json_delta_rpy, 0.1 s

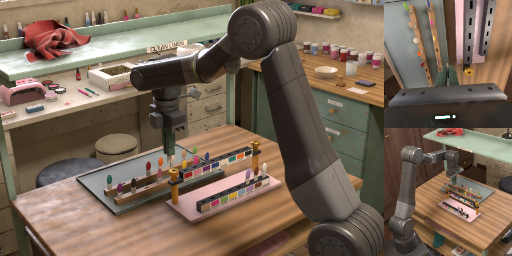R 565 205 140, 1 0 -100, -96 -28 -1, 5. Base. Camera -573 523 706, 87 -29 -39, -33 -94 -3

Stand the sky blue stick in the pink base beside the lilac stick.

{"arm": {"position": {"x": -12.5, "y": -17.3, "z": 4.3}, "grip": 0.00}}
